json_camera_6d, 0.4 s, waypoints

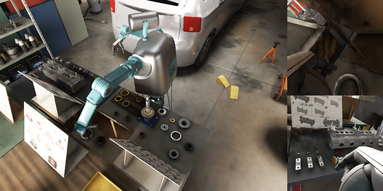R -229 -388 1570, 16 94 31, -97 22 -14, 54, tips 15 0 124, 15 94 125, 6 44 74. L -403 250 1201, 4 68 74, 54 60 -59, 96, tips 15 9 124, 24 -101 126, 6 -103 126. Base. Camera 1105, -4 -67 -74
{"right": {"position": [-0.229, -0.388, 1.570], "rotation": [0.201, 0.280, -0.939, -0.966, 0.218, -0.142], "gripper": 0.054, "thumb": [0.015, 0.000, 0.124], "index": [0.015, 0.094, 0.125], "middle": [0.006, 0.044, 0.074]}, "left": {"position": [-0.403, 0.250, 1.201], "rotation": [0.840, -0.422, 0.340, 0.541, 0.604, -0.586], "gripper": 0.096, "thumb": [0.015, 0.009, 0.124], "index": [0.024, -0.101, 0.126], "middle": [0.006, -0.103, 0.126]}, "base": [0.000, 0.000, 0.000]}

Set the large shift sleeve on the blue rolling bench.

{"right": {"position": [-0.230, -0.387, 1.572], "rotation": [0.200, 0.279, -0.939, -0.965, 0.219, -0.141], "gripper": 0.053, "thumb": [0.015, 0.000, 0.124], "index": [0.015, 0.093, 0.125], "middle": [0.006, 0.043, 0.074]}, "left": {"position": [-0.410, 0.255, 1.216], "rotation": [0.840, -0.423, 0.339, 0.540, 0.604, -0.586], "gripper": 0.096, "thumb": [0.015, 0.009, 0.124], "index": [0.024, -0.103, 0.125], "middle": [0.006, -0.103, 0.126]}, "base": [0.000, 0.000, 0.000]}
